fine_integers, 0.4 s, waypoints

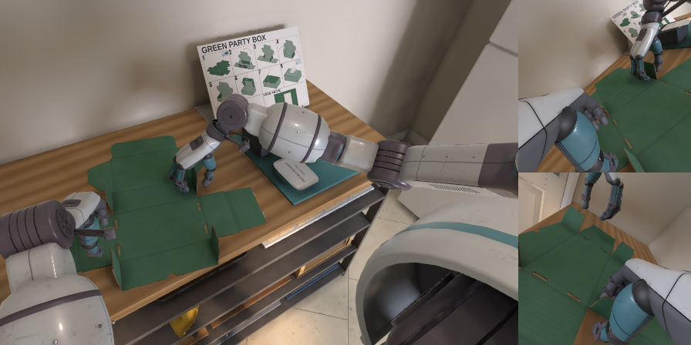R 701 126 891, 0 1 -100, 25 97 1, 40, tips 21 26 153, 29 87 155, 6 87 154. L 603 414 968, 6 -7 -100, -92 38 -8, 56, tips 21 -20 153, 30 -96 154, 6 -96 154. Base. Camera 64 425 1650, 54 -46 -71, -57 -82 9
70065,12577,89082,4000,31146,83,4044,2110,2626,15292,2946,8695,15471,606,8725,15427,60289,41414,96800,-17339,25988,-1450,5555,2125,-1992,15306,2969,-9609,15444,600,-9565,15431,0,0,0

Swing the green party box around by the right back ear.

70067,12580,89064,4001,31149,82,2708,2114,3111,15293,2944,7781,15473,608,7909,15430,60295,41417,96784,-17340,25989,-1448,5583,2115,-2019,15298,2967,-9596,15377,598,-9581,15436,-5,-3,0
